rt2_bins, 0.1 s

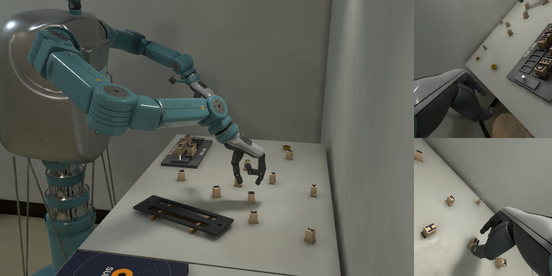R 591 -287 66, 0 1 -100, 99 -14 0, 20, tips 15 23 124, 15 71 126, 7 43 74. L 477 296 82, 0 0 -100, -91 42 0, 19, tips 15 -23 124, 15 -71 126, 6 -43 74. Base. Camera 460 -1396 564, 1 95 -32, 100 -2 0

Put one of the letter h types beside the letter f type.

0 128 127 127 128 128 128 203 128 128 128 128 128 128 128 128 128 128 128 128 128 128 128 204 128 128 128 128 128 128 128 128 128 128 128 128
